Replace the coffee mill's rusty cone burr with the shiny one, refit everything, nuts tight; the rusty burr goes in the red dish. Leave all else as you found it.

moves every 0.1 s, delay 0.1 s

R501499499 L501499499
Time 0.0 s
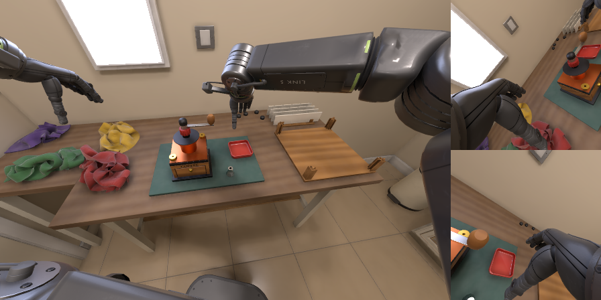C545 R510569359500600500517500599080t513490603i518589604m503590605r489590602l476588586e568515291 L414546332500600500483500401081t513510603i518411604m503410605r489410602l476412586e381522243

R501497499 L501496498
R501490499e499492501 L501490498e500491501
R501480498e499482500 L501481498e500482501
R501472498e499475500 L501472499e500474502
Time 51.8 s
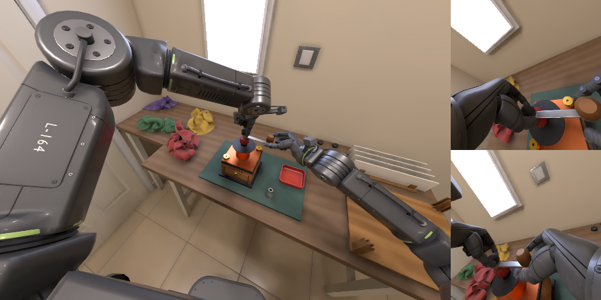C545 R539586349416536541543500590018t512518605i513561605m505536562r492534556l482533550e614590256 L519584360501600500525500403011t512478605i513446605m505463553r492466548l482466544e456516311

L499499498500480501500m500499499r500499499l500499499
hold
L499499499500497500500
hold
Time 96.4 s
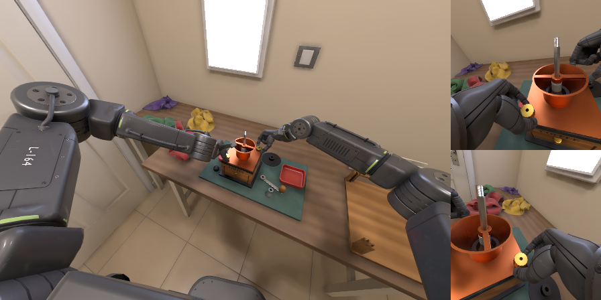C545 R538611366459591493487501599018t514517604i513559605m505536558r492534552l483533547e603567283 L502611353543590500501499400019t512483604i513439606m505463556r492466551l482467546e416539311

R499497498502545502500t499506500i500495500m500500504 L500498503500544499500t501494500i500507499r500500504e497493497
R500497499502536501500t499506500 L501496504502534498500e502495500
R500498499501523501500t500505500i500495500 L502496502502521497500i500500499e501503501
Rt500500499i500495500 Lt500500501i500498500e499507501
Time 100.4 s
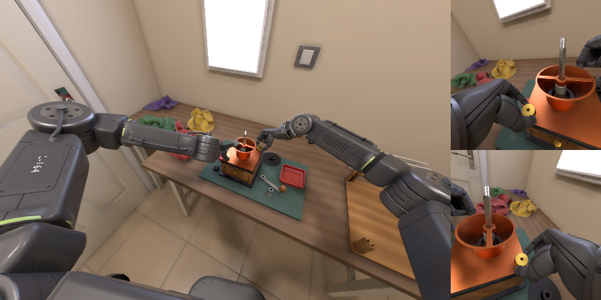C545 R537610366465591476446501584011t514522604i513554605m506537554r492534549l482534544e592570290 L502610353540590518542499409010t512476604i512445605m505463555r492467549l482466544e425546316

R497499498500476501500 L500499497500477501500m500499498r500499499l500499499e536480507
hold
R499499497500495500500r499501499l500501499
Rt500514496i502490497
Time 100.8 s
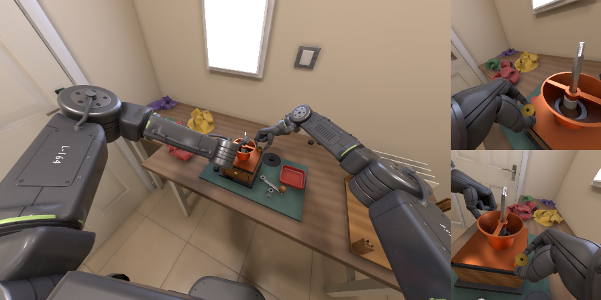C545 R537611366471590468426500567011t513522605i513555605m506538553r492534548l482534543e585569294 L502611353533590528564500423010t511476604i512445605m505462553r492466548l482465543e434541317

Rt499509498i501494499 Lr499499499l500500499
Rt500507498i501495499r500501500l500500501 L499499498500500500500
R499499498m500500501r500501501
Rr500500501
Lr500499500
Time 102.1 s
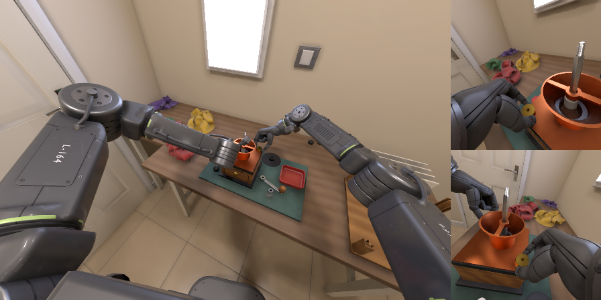C545 R537611366471590468425500566011t512522604i513555605m506538554r491535548l481535544e585569293 L501611353533590528564500423010t512476604i512445605m505462553r491464547l482465542e434541317

R501499497500517500500t500499500i500501500m500500501 L499499499500516500500t500501500i500499500e483495495
R502499497500532499500t500499500i500502500 L499499500500531500500t499501500i499499500
R502499496500545499500t500498500i500502500 L498499502500543500500t499502500i499499500e459494486
R501499495500553500500t500497500i500503500 L498499502500552500500t499502500i500498500
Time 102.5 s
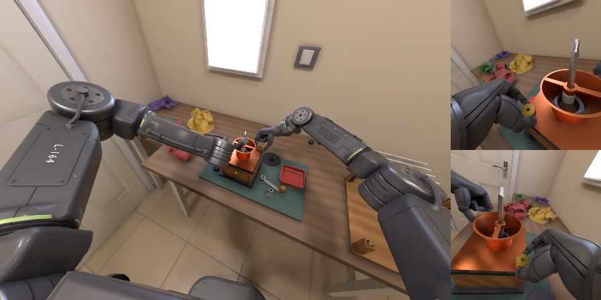C545 R537610366466591475444501583014t511521604i513557605m506538554r491535548l481535544e596569288 L501610353538590519545500411013t512478604i512442606m505462553r491464547l482465542e425539314

R500499493501555502500t500496500i500504500e528491481 L499499502500555499500t500506500i501494500m500501502r500500501l500500501e460499484
R498499493501554502500i500503500e514501488 L499499502499554499500t500506500i500495500m500501505l500501503e469501486
R498498495501552502500t502504500i500497500m499499508r500498507l501498507e502508496 L499499502499551499500t501497500i500505500m500501509r500502508l501502507e485498492
R499497498502544501500t502506500 L500498503500543499500t501494500i500507500e497494497
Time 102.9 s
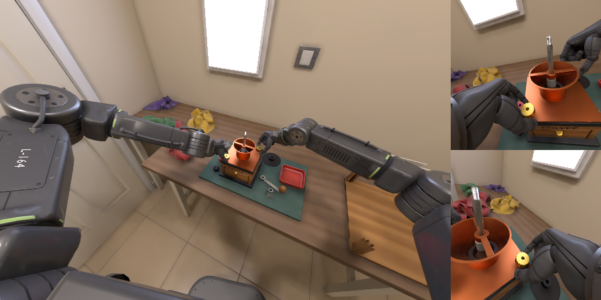C545 R537611365458591500504501600019t511517604i513561605m506537555r491535548l482535544e603568283 L502611353541591491483498401021t512484604i512438606m505463557r491465548l481466544e415539310

R500497500502535501500t501506500i499500500r500499506 L501496504502533498500i500507499e503498501
R501498499501521500500t500505500i500501500 L502496503502519498500t500495500i500501499e503502502
Rt500500499i500498500 Lt500501500i501503499e499507501
R500499499500503500500t501506498i501492498m500500499r500500499l500500499 Lt500494498i501508498
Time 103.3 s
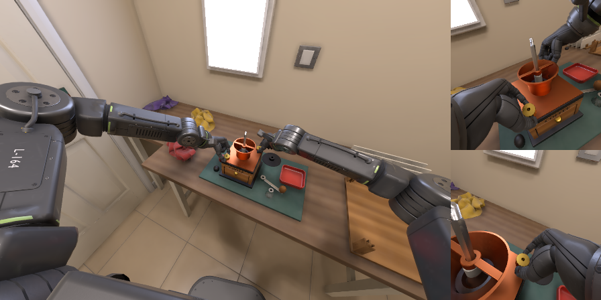C545 R537610365460590517540500592013t512522605i513560606m505536562r492534555l482533550e601570284 L502610354537590478449499414014t512479605i512443605m506464562r491466555l482467550e415538310

R500499500500499500500t501511497i501486497m500500497r500500498l500500498 L500500498500499500500t501488497i502514497m500500497r500500498l500500498e496510500
R500499500500492500500t501512497r500500497 L500500498500492500500t501486496i502514496e495508499
R501499500500482500500t502513497i502489497m500500497l501500498 L500500496500483500500r500500497l501500498
R501500500500468500500i502489497m500500497r500500498l501500498 L499501495500469501500t502486496m500500497l501499498
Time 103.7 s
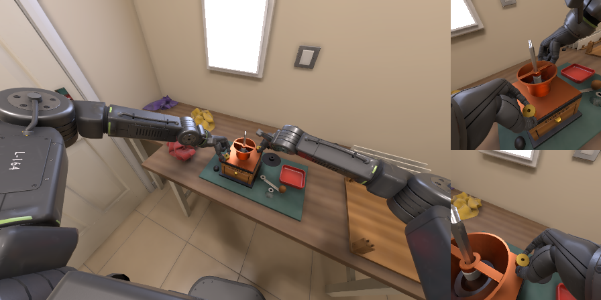C545 R537610365460590516537500593010t512523604i512556605m505536559r492534553l482533549e602569283 L502610354538590479453500412011t512479604i513446605m506464560r491466554l482467548e413541309

R500500501499455500500t502514496i502488496r500500498 L499501495500457500500i502514496r500500498
R500500503500448500500t501513496i502487496m500500497r500500498l500500498 L499500497501448499500t503487497m500500497r500500498l500500498
R499499504501445501500t500513496i502485496r500500498l500500498 L499499497501444499500i502516495m500500497r500500498l500500498e524515514
R499499504501445501500t499513496m500500498r500500498 L500499496501445499500r500500498e540502519
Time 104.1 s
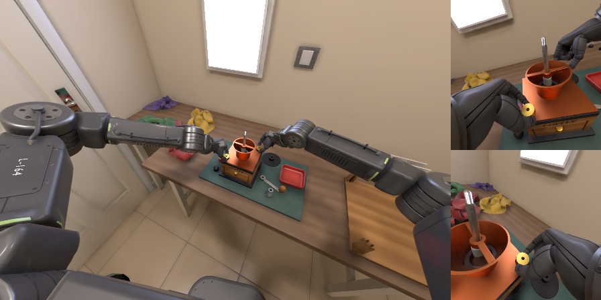C545 R537611365459591493486502599009t514525604i513557605m505536556r492533551l482533546e601568284 L501611353543590499500499400011t512477604i514445605m506463557r492466551l482466546e414549311

R497499503501447502500m500500498r500500498l500501498 L501499495501448500500e552486520
R497498501500456502500m500501498r500501498 L501499496501457501500t502486496m500499498r500499498l500499498e553483517
R497499499500467502500t499512497i501490497l500500499 L501500496501468501500t502489497i501512496l500500499e545475511
R498499498500486501500t500505499i501497499m500500501r500500501l500499500 L500499497500487501500t500496499i500505499m500501500r500500499e526479504
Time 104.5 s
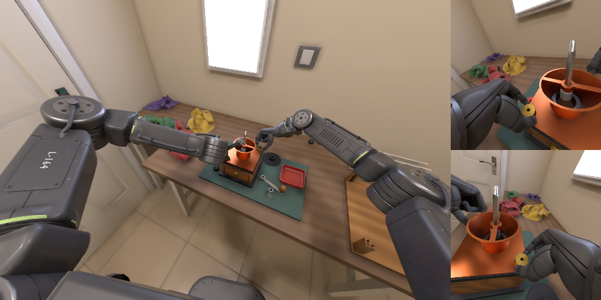C545 R537610366468590471434501575010t514523604i513555605m505537553r492534548l482534544e588569292 L501610353537590524555499416011t512478604i514445605m506463554r492466549l482466544e430543317

R499499497500505500500t501500500i500501500l500499501 L499499498500505501500t500501500i500499500m500501501r500501501l500500501
R501499496500526499500t500499500i500502500 L499499500500525501500t500502500l500500501
R501499496500542499500t500499500i500502500 L498499501500540500500i501499500e462495487
R501499495500551500500t500498500i500502500 L498499502500550500500t500502500i500498500
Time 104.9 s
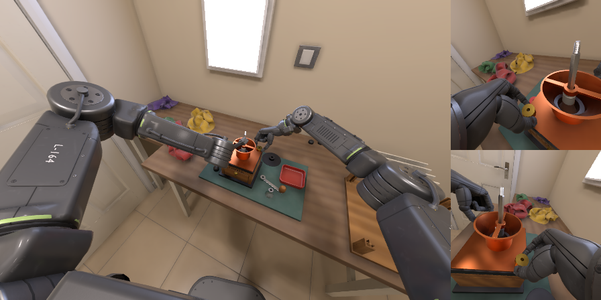C545 R537610366466590474441501581013t514521605i513558605m505537555r492534550l482533545e595569288 L501610353538590520547500412013t512479604i513443605m506464554r492467549l482466544e426539315

R499499493501555501500t500496500i500504500e530490480 L498499502500555500500t500504500i500496500m500500501r500500501l500500501
R498499493501554502500i500502500e517497487 L499500502500555500500i499496500m500500504r500500503e468499486
R498498495501553502500t499503500i500499500m500500508r500500506l501500505 L499500502500553500500t500498500i499502500m500500508r500499506l501501505e481499491
R500498498502546502500t499506500i500496500 L500499502500545499500t500495500i499505500e493497496
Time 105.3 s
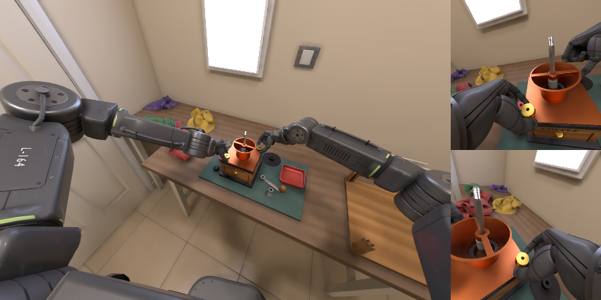C545 R537611365458591499501501600018t514518605i513560605m505537555r492534550l482533545e603567283 L502611353542591493486499401018t512483604i513439605m506464557r492467551l482466546e415538310

R500497499502537501500i500501500l500500504 L501496504501535498500e501498500
R500498499501524500500t500505500 L502496503501522498500t500496500i500500499r500500501
Rt500503499i500498500 Lt500496500
R500499499t501508498i501491499m500500499r500500499l500500499 Lt501498500i501504500e498509501
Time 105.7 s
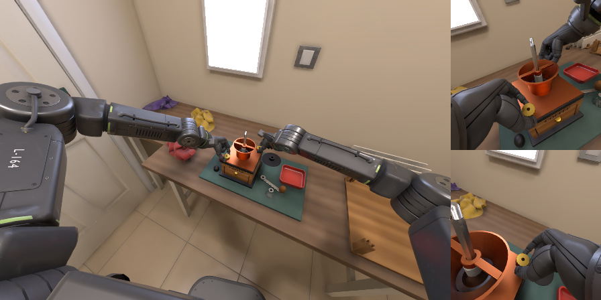C545 R537610365460590517540500592014t512522605i513561605m505537562r492534555l482533550e601569284 L502610354537590478449499414013t512478604i512443605m506464562r492466556l482467550e415538310

R501499499500500500500t501513496i501486497m500500497r500500497l501500498 L500499499500500499500t501493498i501510498m500500498r500500499l500500499
R501499500500493500500 L500500498500493500500t502487496i502515496m500500497r500500497l500500498e495508499
R501499500500484500500t501514496i501489497m500500497l501500498 L500500497500485500500t502485496i502514496
R501500501500470500500i502488497m500500497r500500498l501500498 L499501496500472501500m500500497l501500498
